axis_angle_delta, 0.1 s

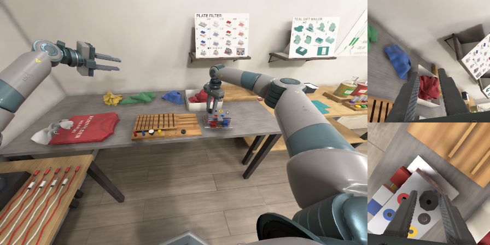R 739 -423 119, 0 0 -100, 97 26 0, 42. L 906 92 416, 57 -74 -35, -3 -45 89, 34. Base. Head -18 41. Camera 137 -27 611, 72 -24 -66, -31 -95 0

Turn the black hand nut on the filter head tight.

right position: -0.1 0.0 0.0; rotation: 0.00 0.00 1.00 37.5
left position: 0.0 0.0 0.0
base: 0.0 0.0 0.0
